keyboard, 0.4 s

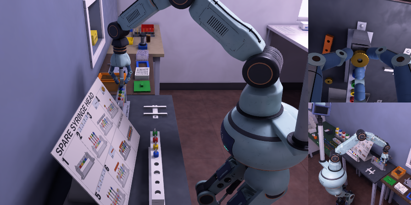R -151 531 1127, 0 100 -1, 94 0 -34, 27, tips 0 -21 146, 18 11 147, -19 11 146. Base. Camera 1452, 1 49 87, 100 -1 0

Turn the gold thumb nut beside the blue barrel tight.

> r4 q11 z9 thumb 0 -5 0 index 4 3 1 middle -4 2 0
